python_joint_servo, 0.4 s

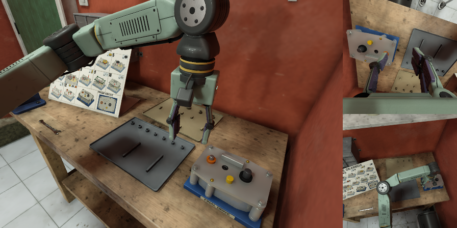R joints 5 112 76 85 69 104 77, 555 -411 179, 0 -1 -100, -14 99 -1, 60. Torso joints 615. Base. Camera 250 -512 432, 76 37 -54, 46 -89 4
arm.servo_j([0.082, 1.946, 1.334, 1.492, 1.208, 1.809, 1.341])
arm.gripper.move(0.060)
torso.move(0.615)
base.move(0.000, 0.000, 0.000)

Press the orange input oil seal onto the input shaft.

arm.servo_j([0.045, 1.956, 1.305, 1.549, 1.176, 1.820, 1.309])
